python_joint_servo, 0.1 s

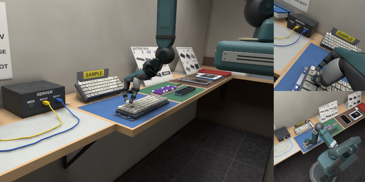R joints -15 50 133 -43 26, 473 142 894, 3 28 -96, 100 -9 1, 6, tips 15 30 125, 16 58 126, 7 44 72. Torso joints 770. Camera -23 775 1138, 56 -79 -25, -80 -59 6
arm.servo_j([-0.267, 0.868, 2.323, -0.754, 0.457])
arm.gripper.move(0.006)
arm.move_thumb(0.015, 0.030, 0.125)
arm.move_index(0.016, 0.058, 0.126)
arm.move_middle(0.007, 0.044, 0.072)
torso.move(0.770)

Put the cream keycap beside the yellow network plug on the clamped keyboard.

arm.servo_j([-0.229, 0.872, 2.355, -0.783, 0.419])
arm.gripper.move(0.002)
arm.move_thumb(0.015, 0.032, 0.124)
arm.move_index(0.015, 0.056, 0.125)
arm.move_middle(0.006, 0.044, 0.072)
